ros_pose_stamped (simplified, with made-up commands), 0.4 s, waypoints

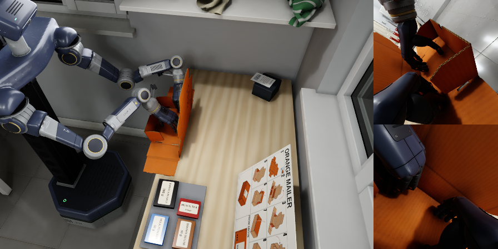R 572 92 817, 1 1 -100, 100 2 1, 62, tips 15 9 124, 21 85 126, 4 86 125, -12 86 122, -28 88 109. L 599 225 819, 23 -1 -97, -4 100 -2, 0, tips 17 -43 122, 20 -55 125, 5 -56 124, -12 -55 121, -27 -57 109. Base. Camera 854 -753 1872, -15 63 -76, 98 21 -1
right_pose: {position: {x: 0.5716, y: 0.0923, z: 0.8171}, orientation: {x: 0.701, y: 0.713, z: 0.006, w: 0.001}}
right_gripper: {position: 0.0623}
right_thumb: {thumb_x: 0.0150, thumb_y: 0.0085, thumb_z: 0.1242}
right_index: {index_x: 0.0211, index_y: 0.0854, index_z: 0.1255}
right_middle: {middle_x: 0.0043, middle_y: 0.0862, middle_z: 0.1252}
right_ring: {ring_x: -0.0123, ring_y: 0.0855, ring_z: 0.1217}
right_little: {little_x: -0.0277, little_y: 0.0877, little_z: 0.1093}
left_pose: {position: {x: 0.5994, y: 0.2250, z: 0.8188}, orientation: {x: -0.022, y: 0.993, z: -0.006, w: 0.114}}
left_gripper: {position: 0.0000}
left_thumb: {thumb_x: 0.0171, thumb_y: -0.0432, thumb_z: 0.1221}
left_index: {index_x: 0.0204, index_y: -0.0554, index_z: 0.1251}
left_middle: {middle_x: 0.0047, middle_y: -0.0560, middle_z: 0.1240}
left_ring: {ring_x: -0.0123, ring_y: -0.0550, ring_z: 0.1211}
left_little: {little_x: -0.0269, little_y: -0.0567, little_z: 0.1092}
base: {forward: 0.0000, left: 0.0000, turn_left: 0.000}

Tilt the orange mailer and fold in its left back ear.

right_pose: {position: {x: 0.5693, y: 0.0904, z: 0.8369}, orientation: {x: 0.705, y: 0.709, z: -0.001, w: -0.002}}
right_gripper: {position: 0.0613}
right_thumb: {thumb_x: 0.0177, thumb_y: 0.0115, thumb_z: 0.1244}
right_index: {index_x: 0.0211, index_y: 0.0853, index_z: 0.1256}
right_middle: {middle_x: 0.0025, middle_y: 0.0919, middle_z: 0.1266}
right_ring: {ring_x: -0.0123, ring_y: 0.0851, ring_z: 0.1217}
right_little: {little_x: -0.0276, little_y: 0.0877, little_z: 0.1093}
left_pose: {position: {x: 0.6011, y: 0.2264, z: 0.8027}, orientation: {x: -0.022, y: 0.994, z: -0.002, w: 0.105}}
left_thumb: {thumb_x: 0.0181, thumb_y: -0.0580, thumb_z: 0.1159}
left_index: {index_x: 0.0202, index_y: -0.0448, index_z: 0.1215}
left_middle: {middle_x: 0.0047, middle_y: -0.0533, middle_z: 0.1230}
left_ring: {ring_x: -0.0120, ring_y: -0.0542, ring_z: 0.1209}
left_little: {little_x: -0.0277, little_y: -0.0561, little_z: 0.1086}
base: {forward: 0.0004, left: 0.0001, turn_left: 0.000}
